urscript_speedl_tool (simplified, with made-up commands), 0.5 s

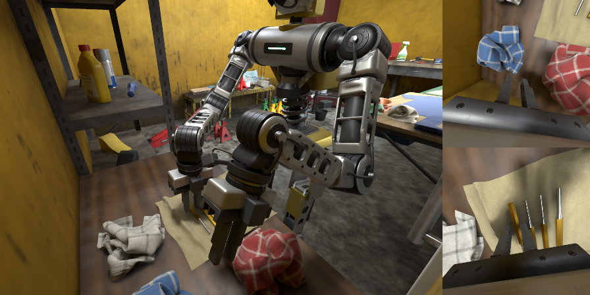R -92 423 455, -5 100 -3, 84 6 54, 21. L -4 313 225, -30 90 -32, 77 42 47, 20. Base. Camera 1269, -1 46 89, 100 2 0

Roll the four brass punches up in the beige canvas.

right: speedl(in_tool([-0.019, 0.052, -0.048, 0.08, -0.09, 0.00]), a=5)
right: rq_move(11)
left: speedl(in_tool([0.000, 0.000, 0.000, 0.00, 0.00, 0.00]), a=5)
left: rq_move(209)
set_base([0.000, 0.000, 0.000])
